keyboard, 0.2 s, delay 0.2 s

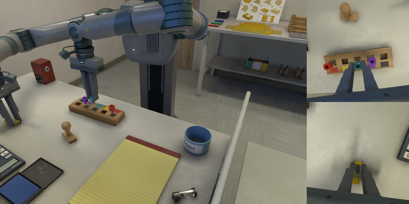R -553 515 647, 6 100 -2, -36 0 -93, 21. L -247 442 720, 2 100 -8, -90 5 43, 21. Base. Camera 531, 0 54 84, 100 -1 0

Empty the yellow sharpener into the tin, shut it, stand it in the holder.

R> d23 r16 s1 i2 e4 l2 x21 L> d1 f7 s3 i2 j1 x21
